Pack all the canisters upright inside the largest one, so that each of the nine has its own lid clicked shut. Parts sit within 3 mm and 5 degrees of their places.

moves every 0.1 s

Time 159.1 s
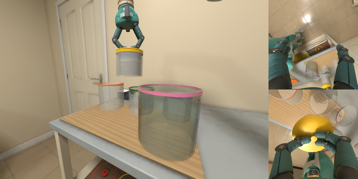C509 R501476346506600501599494508008t500486629i512512631m488511631e564438318 L410454245500600500449500586126t500575645i512426647m488426647e400428178 E465510

R547492508e537499497
R553494509e544503495
R555497509e543503493
R554498508
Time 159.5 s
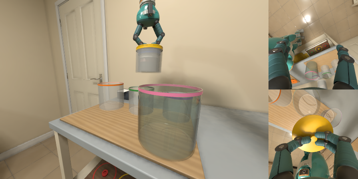C509 R520473349506600501599494508008t500486629i512512631m488511631e582438316 L410454245500600500449500586126t500575645i512426647m488426647e400428178 E465510

R555501508
R553503508
R548507507
R541511506
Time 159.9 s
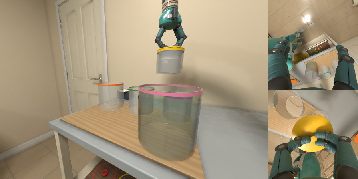C509 R543474353506600502599494508008t500486629i512512631m488511631e599442311 L410454245500600500449500586126t500575645i512426647m488426647e400428178 E465510

R529522505
R519533503
R512536502
R507530501
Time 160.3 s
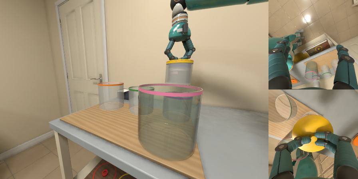C509 R555488355506600502599494508008t500486629i512512631m488511631e607446308 L410454245500600500449500586126t500575645i512426647m488426647e400428178 E465510

R504521500
R501514499
R500506500
R500502500
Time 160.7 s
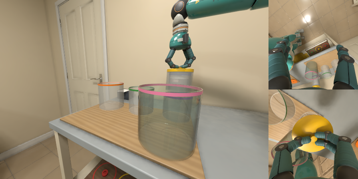C509 R556495355506600502599494508008t500486629i512512631m488511631e609448307 L410454245500600500449500586126t500575645i512426647m488426647e400428178 E465510

hold
hold
hold
hold
Ri500484489m500485490
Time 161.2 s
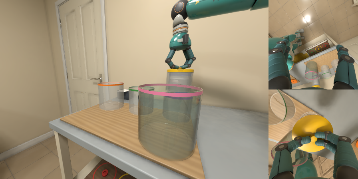C509 R556495355506600502599494508008t500486629i512512631m488511631e609448307 L410454245500600500449500586126t500575645i512426647m488426647e400428178 E465510

R499499500500500499500
R498500499500500498500
R498501499501500497500
R498503499501500497500
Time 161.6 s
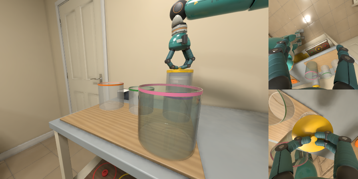C509 R556495355508600502599492508008t500486629i512512631m488511631e608448308 L410454245500600500449500586126t500575645i512426647m488426647e400428178 E465510

R499507499
R499512499
R500519500
R500527500e502503499
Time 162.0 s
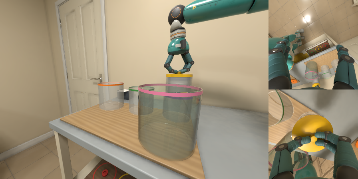C509 R555501355510599502599490508008t500486629i512512631m488511631e608449308 L410454245500600500449500586126t500575645i512426647m488426647e400428178 E465510

R500533500e502504500
R500536499e501505501
R500536499e500507502
R500529500e500506502
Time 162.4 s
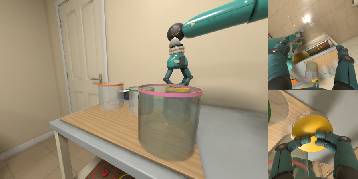C509 R555517355510599502599490508008t500486629i512512631m488511631e609451309 L410455245500600500449500586126t500575645i512426647m488426647e400428178 E465510

R501523499e499505502
R500515499e500503501
R500508500e499501501
hold
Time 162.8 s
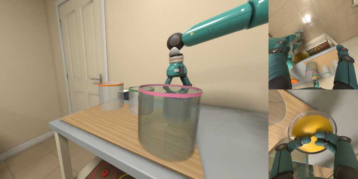C509 R555525355510599502599490508008t500486629i512512631m488511631e608453310 L410455245500600500449500586126t500575645i512426647m488426647e400428178 E465510

hold
hold
hold
R500499500
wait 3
R500499499
R500500499
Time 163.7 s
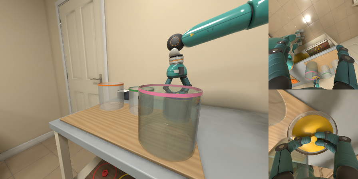C509 R556525355510599502599490508008t500486629i512512631m488511631e608453310 L410455245500600500449500586126t500575645i512426647m488426647e400428178 E465510

R501501500
R500503500
R500503500
R500502499
